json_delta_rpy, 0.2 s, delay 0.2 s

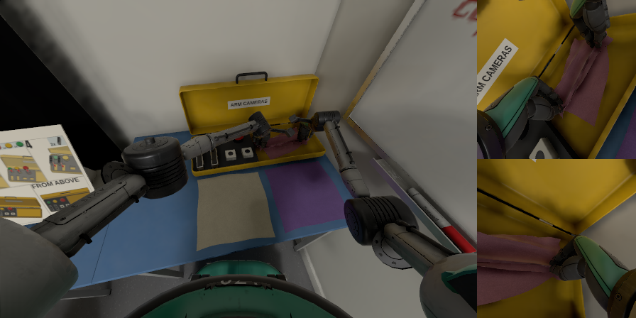R 667 -291 787, 1 0 -100, 99 -12 1, 0, tips 15 38 125, 21 49 125, 4 49 125, -12 47 122, -28 49 109. L 623 -113 787, -1 0 -100, -96 29 1, 0, tips 15 -41 125, 21 -55 126, 4 -51 125, -12 -47 122, -28 -49 109. Base. Head 0 46. Camera 124 0 1315, 62 0 -79, 0 -100 0

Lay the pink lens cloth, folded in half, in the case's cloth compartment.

{"right": {"position": {"x": -0.6, "y": -0.1, "z": 10.6}, "rotation": {"roll": -0.5, "pitch": -1.7, "yaw": -0.5}, "grip": 0.01}, "left": {"position": {"x": -0.5, "y": -0.2, "z": 9.1}, "rotation": {"roll": -0.6, "pitch": -1.5, "yaw": -0.9}}}
